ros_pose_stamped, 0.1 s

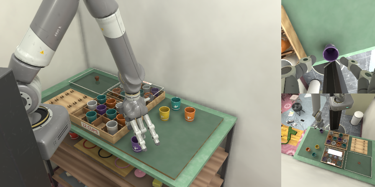R 307 -290 110, 0 0 -100, -71 -70 0, 64, tips 0 -45 176, 30 125 156, 0 43 178, -30 123 159. Base. Camera -530 -535 835, 83 21 -52, 22 -98 -5
pose: {position: {x: 0.3066, y: -0.2904, z: 0.1098}, orientation: {x: -0.922, y: 0.388, z: 0.003, w: 0.001}}
gripper: {position: 0.0643}
thumb: {thumb_x: 0.0000, thumb_y: -0.0447, thumb_z: 0.1755}
index: {index_x: 0.0303, index_y: 0.1252, index_z: 0.1565}
middle: {middle_x: 0.0000, middle_y: 0.0429, middle_z: 0.1779}
ring: {ring_x: -0.0303, ring_y: 0.1230, ring_z: 0.1586}
base: {forward: 0.0000, left: 0.0000, turn_left: 0.000}

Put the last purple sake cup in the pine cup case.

pose: {position: {x: 0.3016, y: -0.2984, z: 0.1067}, orientation: {x: -0.913, y: 0.408, z: 0.004, w: -0.005}}
gripper: {position: 0.0646}
thumb: {thumb_x: 0.0000, thumb_y: -0.0456, thumb_z: 0.1755}
index: {index_x: 0.0303, index_y: 0.1251, index_z: 0.1566}
middle: {middle_x: 0.0000, middle_y: 0.0427, middle_z: 0.1780}
ring: {ring_x: -0.0303, ring_y: 0.1256, ring_z: 0.1559}
base: {forward: -0.0001, left: 0.0000, turn_left: 0.000}
